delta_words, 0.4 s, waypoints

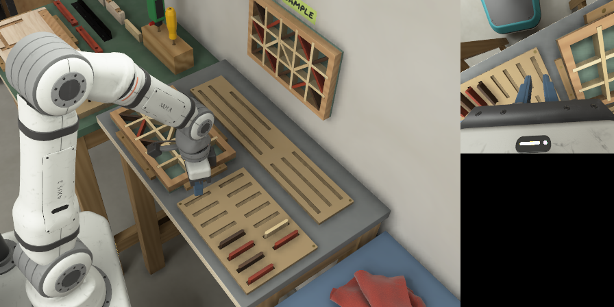R -75 994 776, 0 100 0, -26 0 97, 20. Camera 1049, 0 75 66, 100 0 0

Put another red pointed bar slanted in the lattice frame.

R right 91 down 9 near 126 ccw 16
